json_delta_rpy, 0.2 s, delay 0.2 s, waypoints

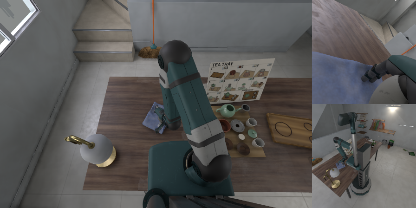R 376 154 27, 10 4 -99, 91 40 10, 92, tips 18 -6 122, 21 95 127, 5 106 125. Base. Head 0 60. Camera 6 174 848, 50 0 -87, 0 -100 0

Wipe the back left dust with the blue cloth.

{"arm": {"position": {"x": -5.7, "y": 42.4, "z": -1.9}, "rotation": {"roll": 0.2, "pitch": 0.3, "yaw": 5.9}, "grip": 1.00, "thumb": {"thumb_x": 0.1, "thumb_y": -1.3, "thumb_z": -0.2}, "index": {"index_x": 0.0, "index_y": 10.7, "index_z": -2.6}, "middle": {"middle_x": -0.1, "middle_y": 0.0, "middle_z": 0.2}}, "head": {"pan": 0.5, "tilt": -0.1}}
